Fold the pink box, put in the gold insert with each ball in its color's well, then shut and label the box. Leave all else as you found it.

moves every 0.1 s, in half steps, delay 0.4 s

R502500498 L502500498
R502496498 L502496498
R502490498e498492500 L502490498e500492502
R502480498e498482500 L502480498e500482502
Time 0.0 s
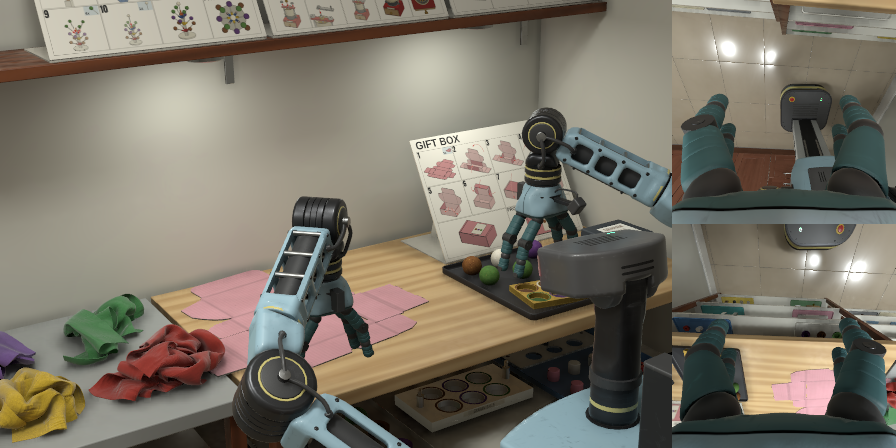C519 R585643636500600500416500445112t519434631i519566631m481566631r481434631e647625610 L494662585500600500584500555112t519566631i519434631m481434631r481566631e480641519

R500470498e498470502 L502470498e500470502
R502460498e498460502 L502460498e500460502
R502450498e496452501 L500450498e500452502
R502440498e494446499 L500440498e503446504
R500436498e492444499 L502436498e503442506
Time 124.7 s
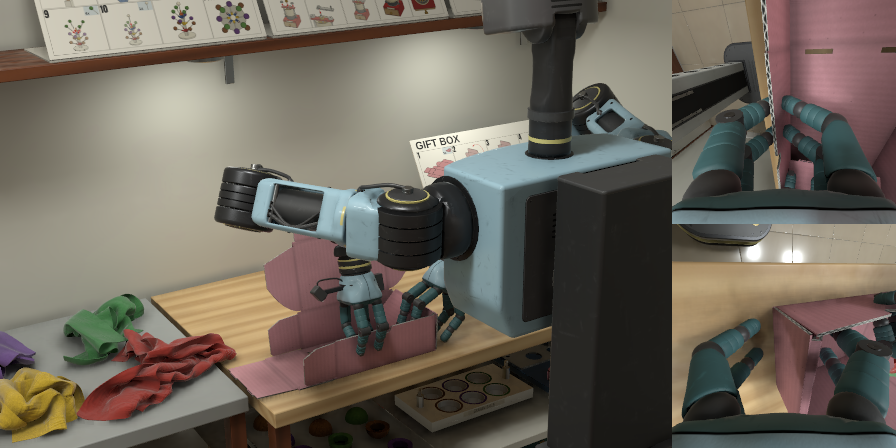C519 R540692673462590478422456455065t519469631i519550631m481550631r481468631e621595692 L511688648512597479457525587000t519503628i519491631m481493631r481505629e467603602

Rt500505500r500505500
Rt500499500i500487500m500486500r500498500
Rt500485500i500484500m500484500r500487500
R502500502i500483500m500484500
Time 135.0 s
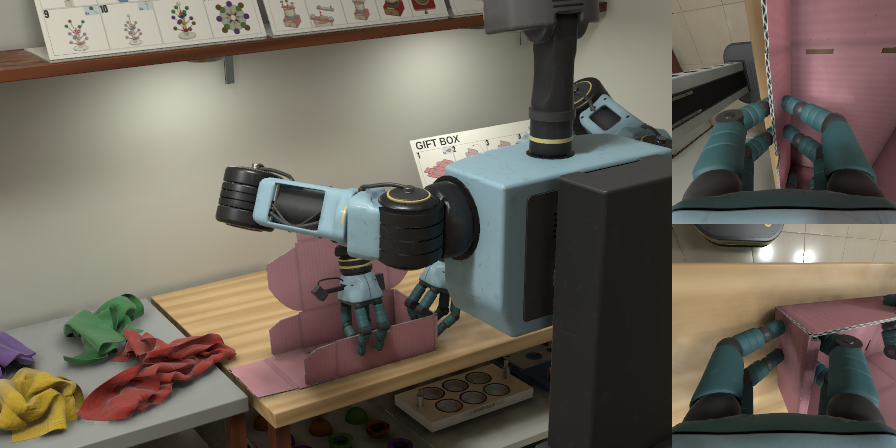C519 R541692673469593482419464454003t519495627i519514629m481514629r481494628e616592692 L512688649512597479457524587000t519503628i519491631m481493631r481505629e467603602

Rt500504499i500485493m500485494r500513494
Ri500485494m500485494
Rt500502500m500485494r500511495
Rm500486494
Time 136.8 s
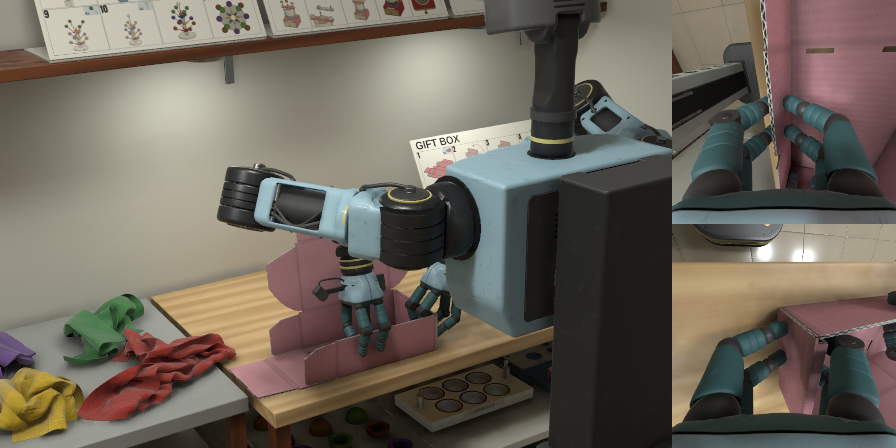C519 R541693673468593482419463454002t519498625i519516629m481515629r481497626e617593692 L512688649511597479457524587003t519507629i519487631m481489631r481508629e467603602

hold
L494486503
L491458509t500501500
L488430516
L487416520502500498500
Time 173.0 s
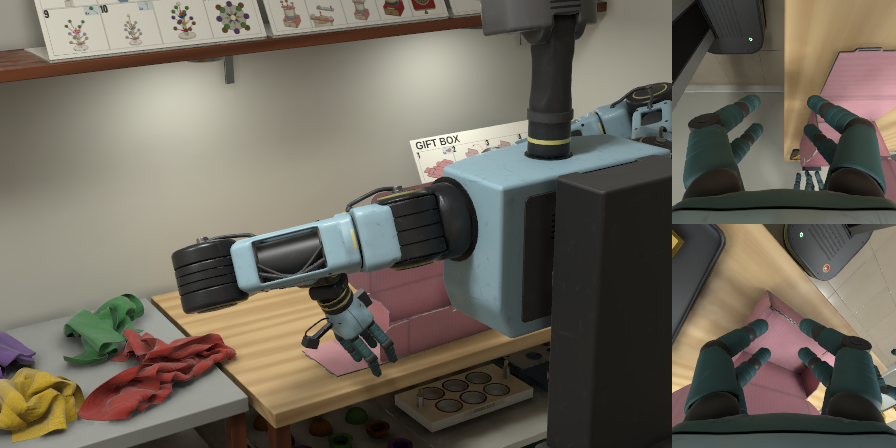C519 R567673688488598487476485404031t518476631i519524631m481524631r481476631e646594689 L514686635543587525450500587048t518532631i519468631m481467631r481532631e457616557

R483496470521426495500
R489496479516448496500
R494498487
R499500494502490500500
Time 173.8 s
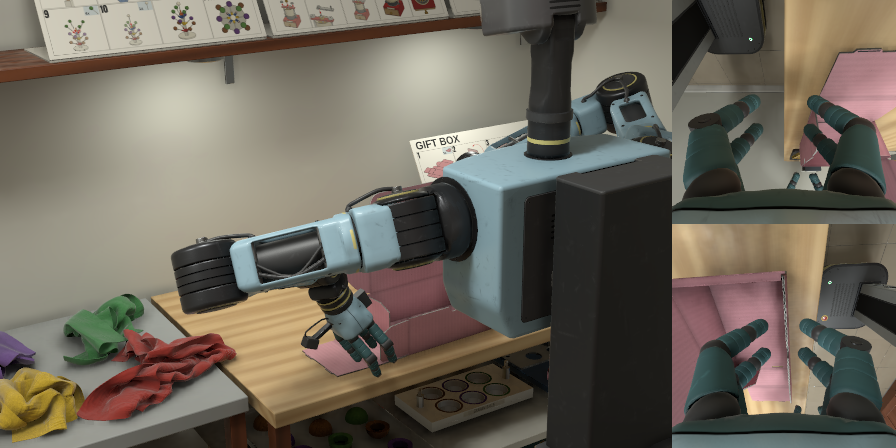C519 R562672680497600505550505413031t518476631i519524631m481524631r481476631e634589691 L514687635543587525450500587048t518532631i519468631m481467631r481532631e457616557

hold
R504498497 L504498499
L506498499
hold
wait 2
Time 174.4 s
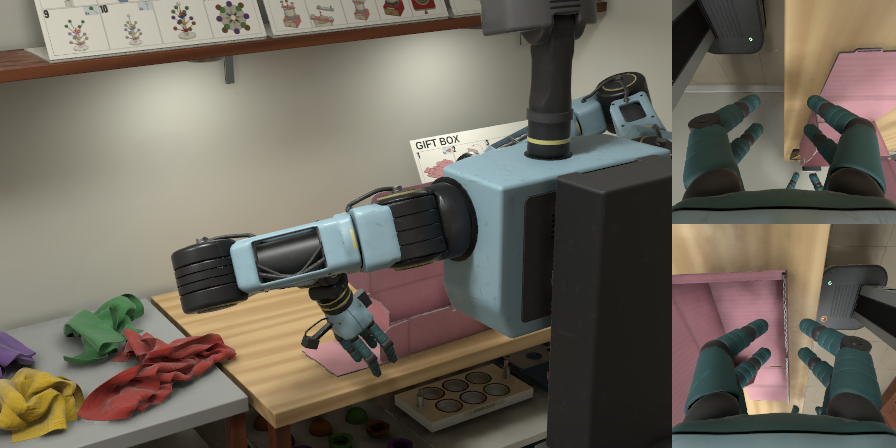C519 R562672680497600505551505414031t518476631i519524631m481524631r481476631e634590691 L514686635543587525450500587048t518532631i519468631m481467631r481532631e457616557

R503530495500496500500
R503562493500494500500
R503582493
R503580495500496500500 L502498500
R504556497
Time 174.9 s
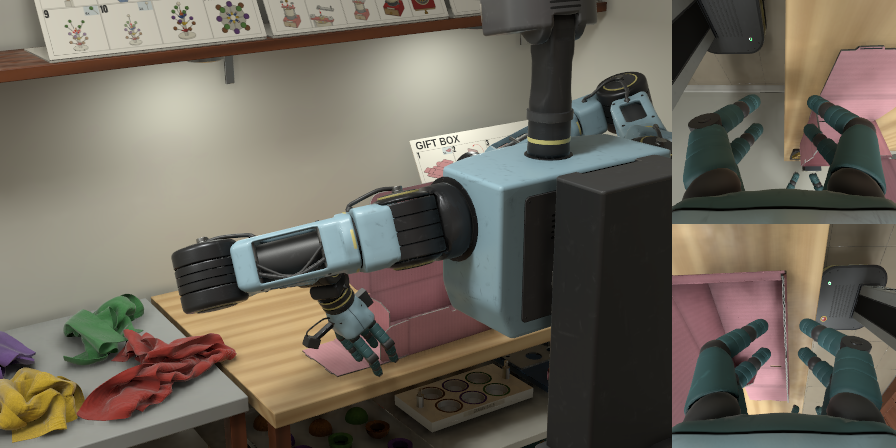C519 R562672680497600505551505414031t518476631i519524631m481524631r481476631e634589691 L514686635543587525450500587048t518532631i519468631m481467631r481532631e457616557

hold
hold
Rt500505500i500496500m500496500r500504500
hold
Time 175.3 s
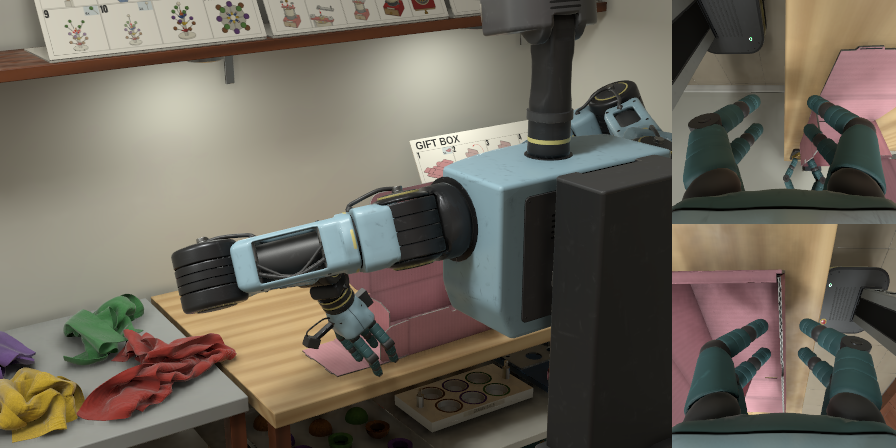C519 R562683680498600504553505415031t518476631i519524631m481524631r481476631e631595692 L514686635543587525450500587048t518532631i519468631m481467631r481532631e457616557

Rt500505500m500496500r500504500
Rt500505500i500496500m500496500r500504500
Rt500505500m500496500r500504500
Rt500505500i500496500m500496500r500504500
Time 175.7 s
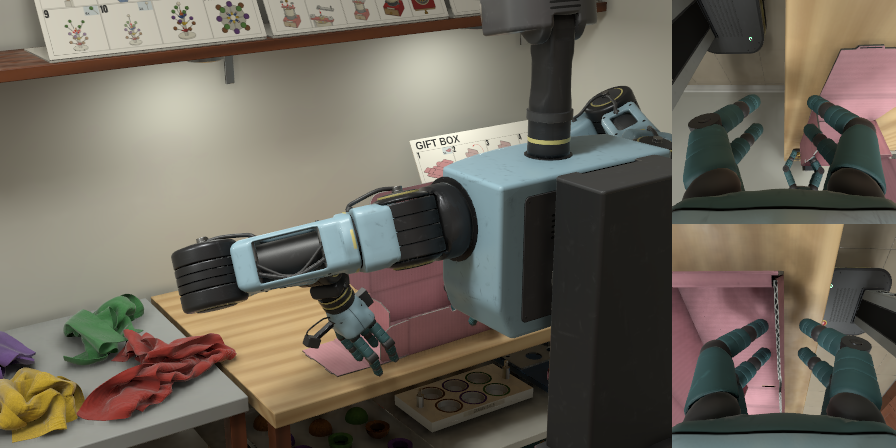C519 R562687679497600504553505416029t518477631i519523631m481524631r481477631e630596693 L514686635543587525450500587048t518532631i519468631m481467631r481532631e457616557

Rt500505500i500496500m500496500r500504500
Rt500505500m500496500r500504500
Rt500505500i500496500m500496500r500504500
Rt500505500m500496500r500504500
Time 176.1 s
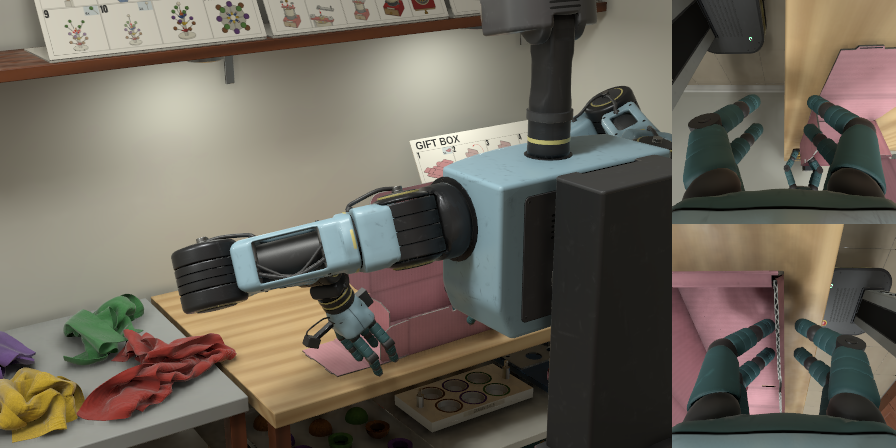C519 R562687680497600504553505416018t518484631i519518631m481519631r481482631e630596693 L514686635543587525450500587048t518532631i519468631m481467631r481532631e457616557

Rt500505500i500496500m500496500r500504500
Rt500504500i500496501m500496501r500504501
Rt500503500m500496501r500504501
Rt500501500m500495500r500505500
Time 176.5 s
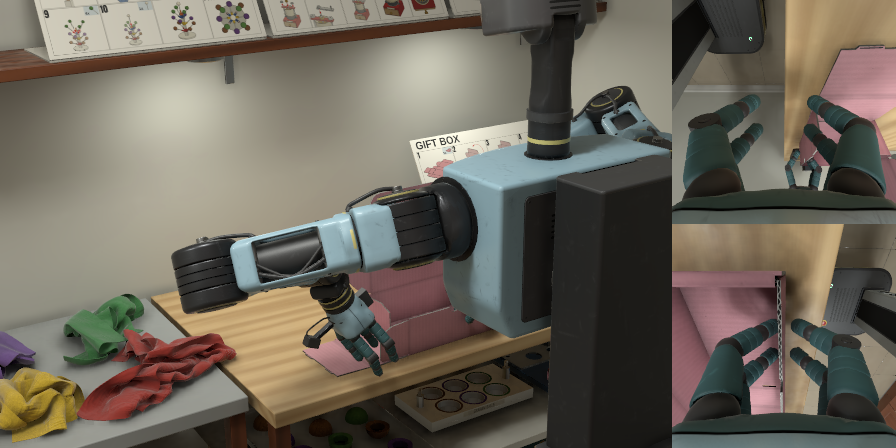C519 R562687680497600504553505416008t518490631i519514630m481514631r481487631e630596693 L514686635543587525450500587048t518532631i519468631m481467631r481532631e457616557

Rt500506498i500493497m500492497r500507497
Rt500516491i500478488m500478487r500521488
Rt500525484i500466476m500466475r500532476
Rt500526481i500463472m500463471r500535472
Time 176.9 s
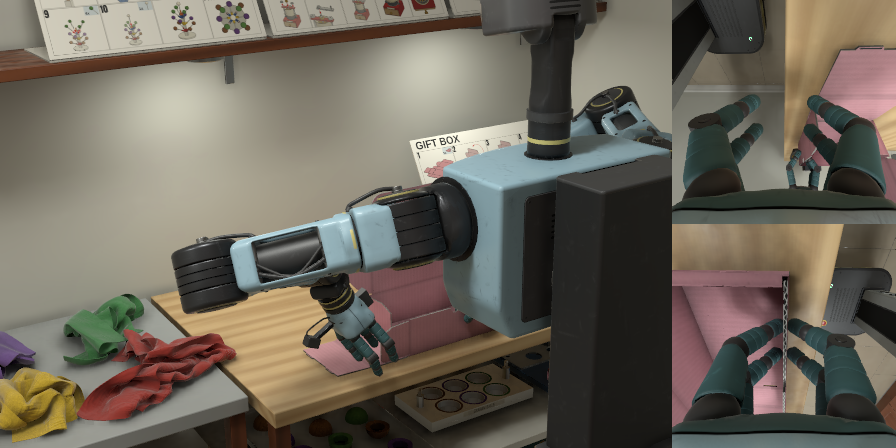C519 R562687679497600504553505416001t518494632i519511631m481510632r481491631e630596693 L514686635543587525450500587048t518532631i519468631m481467631r481532631e457616557

Rt500525482m500464472
hold
Rt500525483r500534473
hold
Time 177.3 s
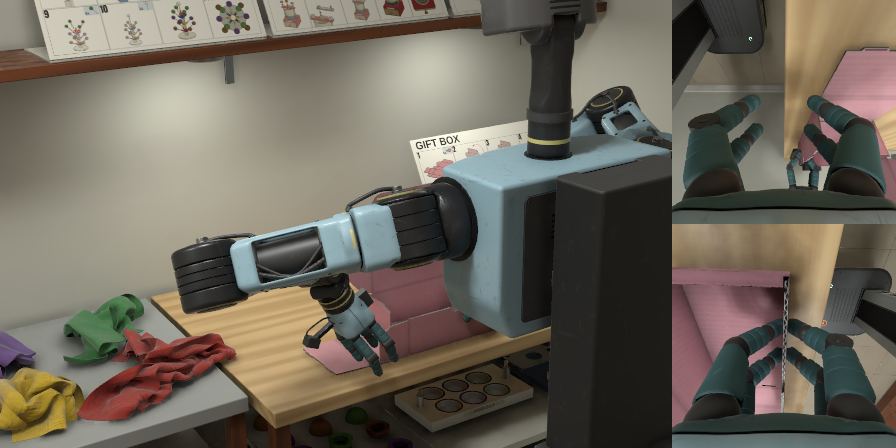C519 R562687680497600504553505416000t518496631i519509631m481507631r481494630e630596693 L514686635543587525450500587048t518532631i519468631m481467631r481532631e457616557

R500500498 L506500499
R500504498 L525500506507496491500
R500510498 L549500515511492480500
L561502527518492471500
R502508500 L556504536519494467500e503520520
L531508546518496471500
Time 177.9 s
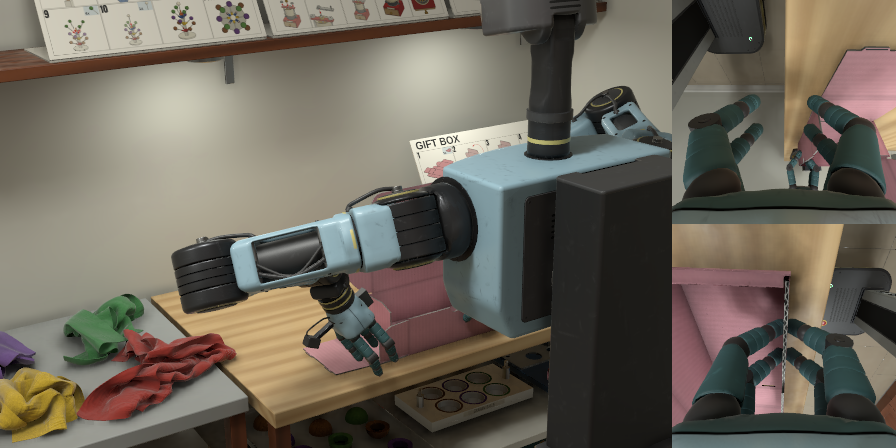C519 R562687679497600504553505416000t518496630i519509630m481507630r481495630e630596693 L514686635543587525450500587048t518532631i519468631m481467631r481532631e457616557

R502508500 L508508551516498475500
L492508556515498478500
L493508558515500478500
L499510557516500475500
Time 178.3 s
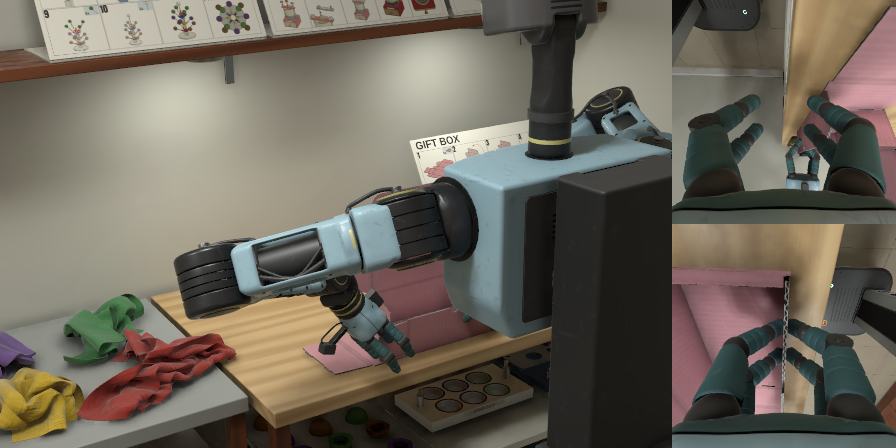C519 R562687679497600504553505416000t518496630i519508630m481507630r481495630e630597693 L523686639553579532447500585048t518532631i519468631m481467631r481532631e457619559

L510510555518500473500
L524510551518498471500r500503501
L535508547518498473500r500504501
L546506538513498480500r500505501
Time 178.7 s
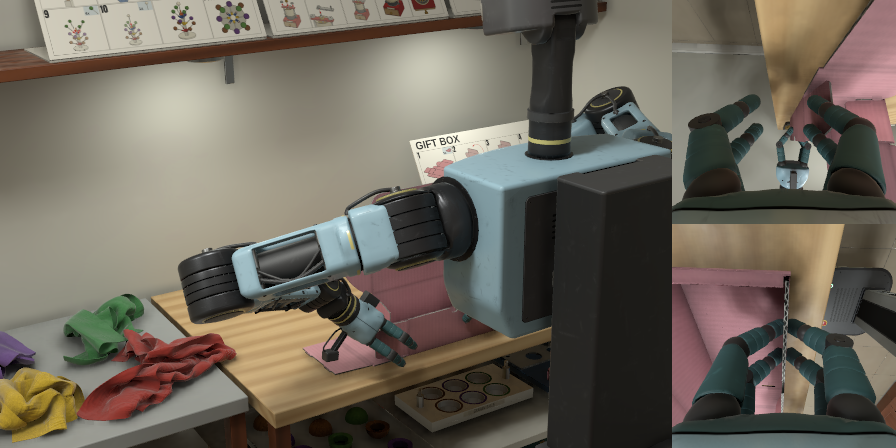C519 R562687679497600504553505416000t518496630i519508630m481507630r481495630e630597693 L523688648563568539447500585048t518532631i519468631m481467631r481531631e458622563

L549504529508500489500t500497500i500504500m500504500r500500501
L539502518t500493499i500510498m500511498r500489498
Lt500487497i500519496m500519495r500478495
L513500504t500495499i500509498m500509498r500488498
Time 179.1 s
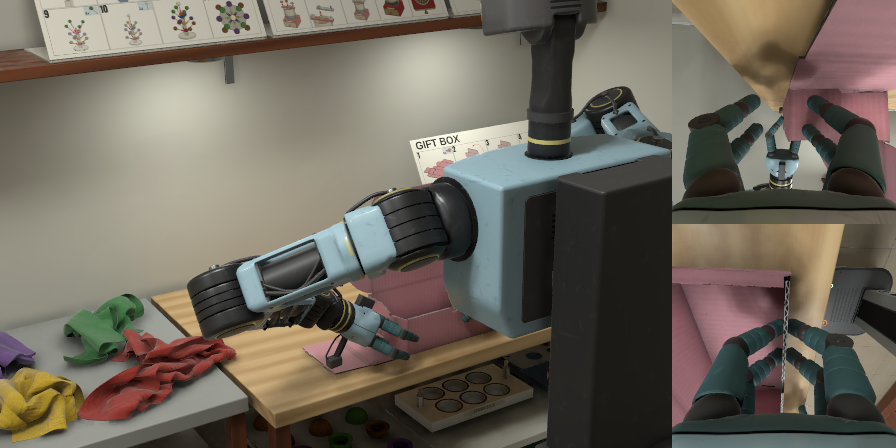C519 R562687679497600504553505415000t518496630i519509630m481507630r481495630e630597693 L525689655571555544447501585048t518532631i519468631m481467631r481529630e461630566

L507500503t500496500i500505500m500505500r500492499
L504500501498500502500t500497500i500503500m500502500r500493499
L502500502t500495500i500504500m500504500r500492499
L502500502t500495499i500506499m500506499r500491498
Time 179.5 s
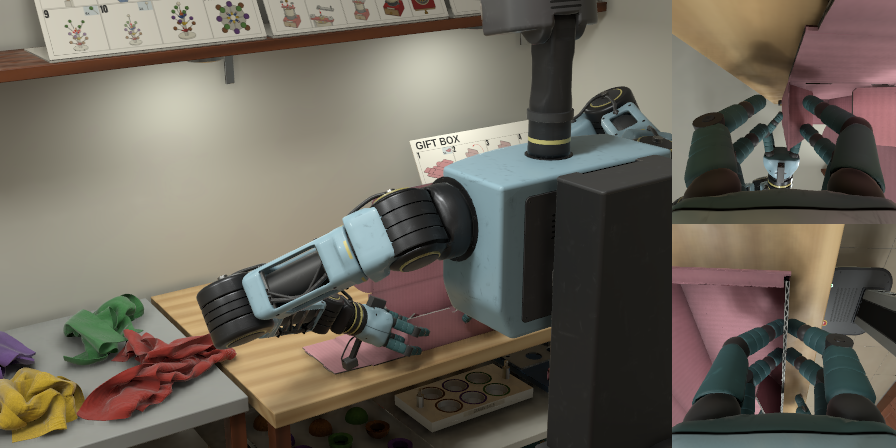C519 R562687679497600504553505415000t518496630i519509630m481507630r481495630e630597693 L532689661575547547447500585031t518524630i519477629m481477629r481524630e463634570

L505500503498500502500t500494499i500507498m500508498r500490497
Lt500494499i500508498m500508498r500489497
L505500503t500494499i500508498m500508498r500489497
Rr500533474 L502500502500500502500t500494499i500508498m500508498r500488496
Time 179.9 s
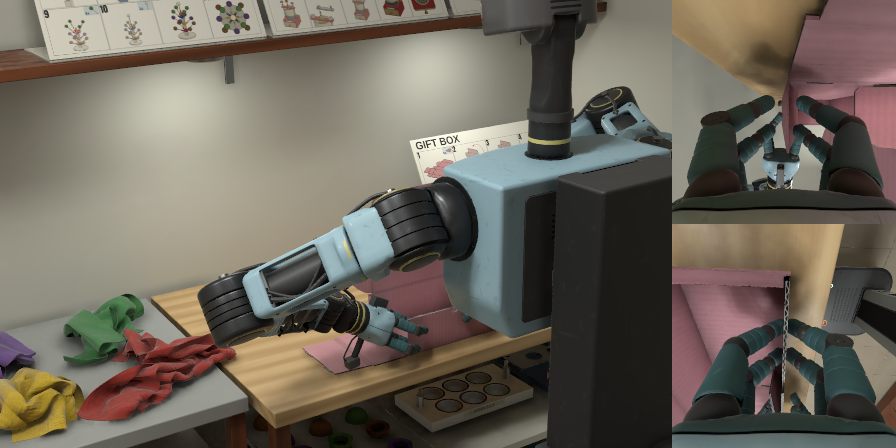C519 R562687679497600504553505415000t518496630i519509630m481507630r481495630e630597693 L533689661574548546447500585019t518519629i519483629m481483629r481517629e463634571

Lt500494498i500508497m500508497r500487495
Lt500494498i500508497m500509497r500486494
Li500510496m500510496r500485494
Lt500494498i500511495m500511495r500484493
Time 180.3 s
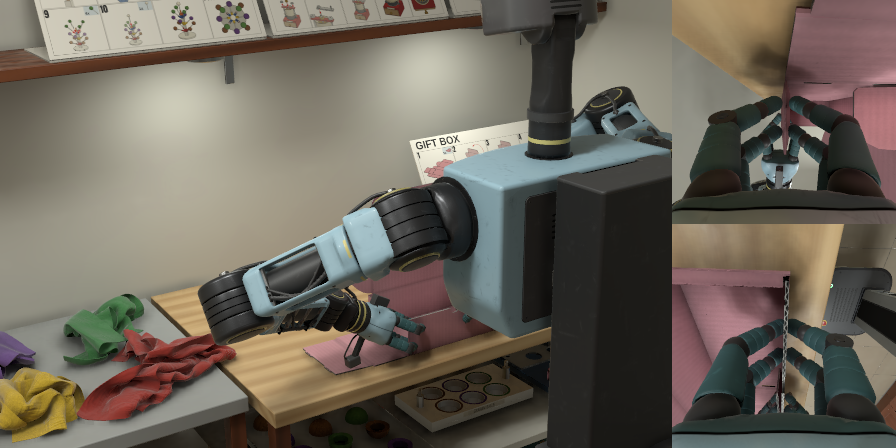C519 R562687679497600504553505416000t518496630i519508630m481507630r481495630e630597693 L533690662574549546447500585004t518512628i519492627m481492627r481511628e463634572

Li500512494m500513494r500483492
Lt500493497i500513493m500514493r500481491
L504500501i500514493r500480490
Lt500492496i500515492m500516492r500479489
Lt500491496i500516491m500517491r500478488
Lt500496498i500508496m500509496r500489495
L502500500t500501500i500499500m500499500r500501500
L500500498t500502500i500498500m500498500r500502500
L500500498502500500500t500504500i500496500m500496500r500504500
L497500496502500498500t500512502i500488502m500488502r500511501
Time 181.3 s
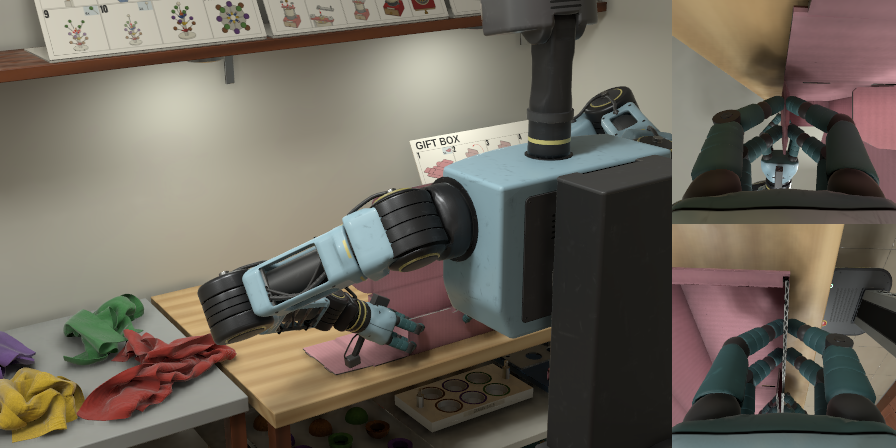C519 R562687679497600504553505416000t518496630i519508630m481507630r481495630e630597693 L533690662574549546447500585000t518508628i519493627m481493628r481510629e463634572

L497500496t500520502i500479503m500480503r500521501
L495500497502500498500t500517502i500481503m500482503r500522501
L495500497502500498500i500487502m500487502r500519500
L486500490i500493501r500513500
L471498482r500503500
